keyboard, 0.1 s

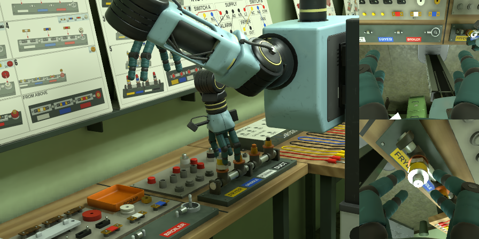R 107 491 1612, 17 98 5, -28 0 96, 39, tips 18 -28 131, 19 28 131, -19 27 131, -19 -27 131. L -68 209 1403, 0 100 0, 60 0 80, 112, tips 19 66 131, 19 -66 131, -19 -66 131, -19 66 131. Base. Camera 597, -1 23 97, 100 5 0

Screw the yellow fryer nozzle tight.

R> a3 w3 q12 x1
